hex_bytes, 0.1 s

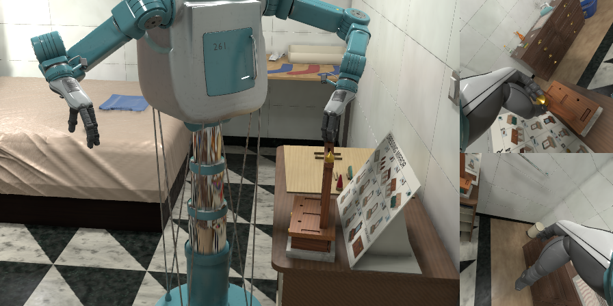R -349 437 1187, 0 100 1, 65 1 -76, 96, tips 15 -12 123, 21 106 124, 4 106 125. L 303 528 1443, -1 100 -3, 46 3 89, 18, tips 15 -30 124, 24 -63 126, 6 -62 124. Base. Camera 832, 1 38 93, 100 -1 0

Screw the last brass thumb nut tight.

8008008008008008000008008008008008008008008008008058038007FF808923F82800800800800800800800800800800800800
